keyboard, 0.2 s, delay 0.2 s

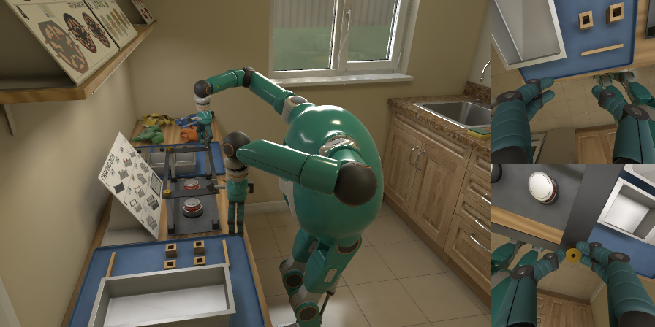R -182 581 1432, 0 100 1, -55 -1 84, 16, tips 0 -19 145, 12 13 146, -12 17 146. L -27 576 811, 0 100 -1, 10 1 100, 57, tips 0 38 145, 12 -37 147, -12 -37 147. Base. Camera 775, -1 43 90, 100 1 0

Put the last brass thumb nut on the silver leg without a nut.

R> f3 x15
